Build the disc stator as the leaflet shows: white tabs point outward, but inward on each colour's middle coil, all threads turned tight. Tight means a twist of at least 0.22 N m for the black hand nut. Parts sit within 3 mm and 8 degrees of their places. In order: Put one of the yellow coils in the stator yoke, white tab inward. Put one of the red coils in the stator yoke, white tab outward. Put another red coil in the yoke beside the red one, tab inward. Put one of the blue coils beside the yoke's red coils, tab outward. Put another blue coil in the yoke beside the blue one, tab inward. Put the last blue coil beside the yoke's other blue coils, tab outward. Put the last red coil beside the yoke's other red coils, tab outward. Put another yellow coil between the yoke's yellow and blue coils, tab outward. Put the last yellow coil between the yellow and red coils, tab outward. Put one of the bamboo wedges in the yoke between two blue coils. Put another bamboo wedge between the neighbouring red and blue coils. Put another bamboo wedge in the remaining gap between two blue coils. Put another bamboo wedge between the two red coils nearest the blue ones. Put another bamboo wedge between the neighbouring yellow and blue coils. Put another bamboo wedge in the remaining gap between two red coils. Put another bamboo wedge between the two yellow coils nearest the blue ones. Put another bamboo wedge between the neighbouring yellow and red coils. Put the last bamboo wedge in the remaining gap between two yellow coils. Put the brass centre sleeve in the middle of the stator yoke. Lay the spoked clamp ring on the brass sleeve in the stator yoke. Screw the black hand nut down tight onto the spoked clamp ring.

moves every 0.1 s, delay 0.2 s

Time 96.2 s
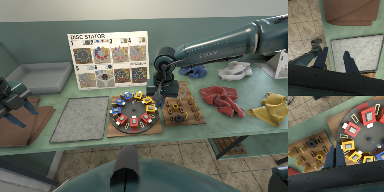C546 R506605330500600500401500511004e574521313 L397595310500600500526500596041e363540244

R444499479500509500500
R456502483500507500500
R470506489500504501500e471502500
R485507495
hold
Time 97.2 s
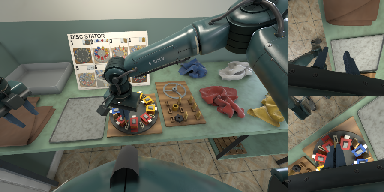C546 R479607319499600500403499526004e549522316 L397594310500600500526500596041e363540243

R499514499
R500511499
R500509500
R500509500
R500508500
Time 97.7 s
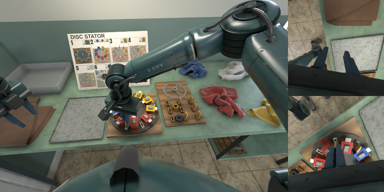C546 R479613319499600500404500526004e547525317 L397594310500600500526500596041e363540243

R500507500
R500505501
R500504501
hold
R500501501501500500500
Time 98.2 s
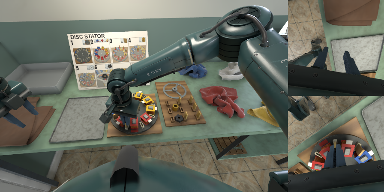C546 R479616319499600500404500526004e547527317 L397594310500600500526500596041e363540243

hold
hold
R500500501500500500510
R500500501500500500509
hold
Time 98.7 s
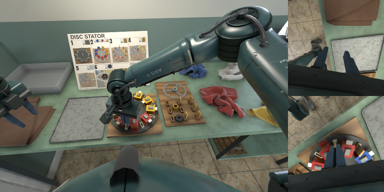C546 R479616319499600500404499526009e546527317 L397594310500600500526500596041e363540243

hold
R501494500
R503482501
R514478507500498500503
R533484518500495500500
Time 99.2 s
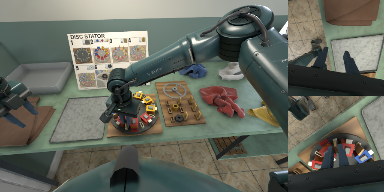C546 R479613319499600500404499526013e548525317 L397594310500600500526500596041e363540243

R549492528500492500500
R556498532500490500500
R557500532500490499500
R557501532500490499500e543501490
R558501533500490499500
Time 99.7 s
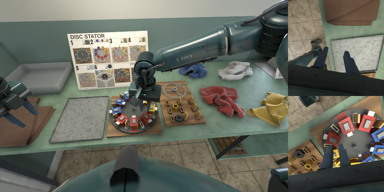C546 R504608333499600500401499512016e571524315 L397594310500600500526500596041e363540243

R558501533500490500500
R555502531500490500500
R552502529500491500500
R542505523500493499500
R528509516500496499500
